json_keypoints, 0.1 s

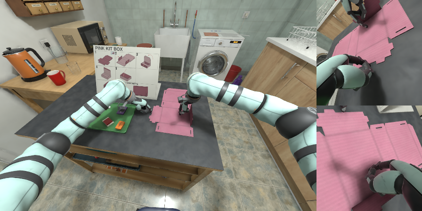R 559 -119 35, -46 -13 -88, 84 24 -48, 0, tips 28 66 79, 23 91 103, 4 33 54. L 602 115 11, -2 4 -100, -38 92 5, 0, tips 28 -66 79, 22 -88 103, 4 -33 54. Base. Head 2 31. Camera 207 5 471, 70 3 -71, 4 -100 -1
{"right": {"points": [615.0, -103.4, 140.4, 550.9, -121.7, 40.1, 567.7, -116.9, 30.5], "thumb": [27.5, 65.9, 79.5], "index": [23.3, 91.0, 102.6], "middle": [4.4, 33.3, 54.3]}, "left": {"points": [604.4, 110.4, 130.5, 598.1, 124.7, 11.1, 605.8, 106.3, 10.1], "thumb": [27.6, -65.8, 79.1], "index": [22.4, -88.3, 103.4], "middle": [4.4, -33.5, 53.5]}, "base": [0.0, 0.0, 0.000], "head": [0.041, 0.548]}

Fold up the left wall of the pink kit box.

{"right": {"points": [616.1, -103.2, 135.0, 550.3, -122.4, 36.0, 566.9, -117.5, 26.0], "thumb": [27.6, 65.0, 79.8], "index": [26.3, 96.0, 100.2], "middle": [4.2, 33.3, 54.8]}, "left": {"points": [607.6, 124.9, 119.6, 598.4, 125.7, -0.5, 606.0, 106.9, 0.5], "thumb": [27.2, -66.4, 79.3], "index": [26.5, -94.4, 101.3], "middle": [4.5, -33.3, 53.9]}}
